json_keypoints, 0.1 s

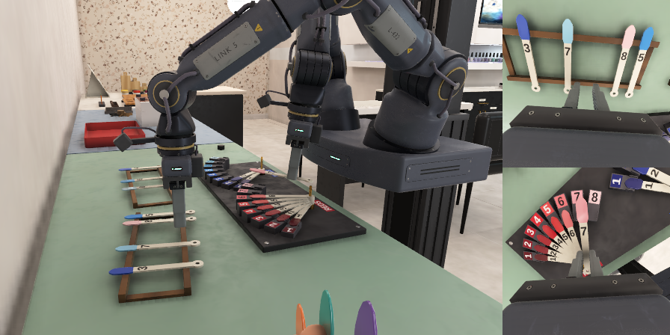R 318 107 87, 10 -8 -99, -53 -85 1, 12. L 583 179 51, -1 0 -100, -18 -98 0, 24. Base. Camera 701 832 330, -35 -90 -27, -93 36 1
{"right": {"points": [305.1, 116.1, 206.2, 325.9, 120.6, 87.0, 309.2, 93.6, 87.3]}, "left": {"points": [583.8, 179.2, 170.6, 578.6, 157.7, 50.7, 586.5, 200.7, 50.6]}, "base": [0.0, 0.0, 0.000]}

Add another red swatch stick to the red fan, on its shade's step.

{"right": {"points": [305.4, 125.7, 202.6, 323.3, 126.0, 83.5, 312.7, 109.1, 83.6]}, "left": {"points": [585.2, 179.3, 167.0, 580.9, 158.1, 46.9, 588.8, 201.1, 47.0]}, "base": [0.0, -0.1, 0.000]}
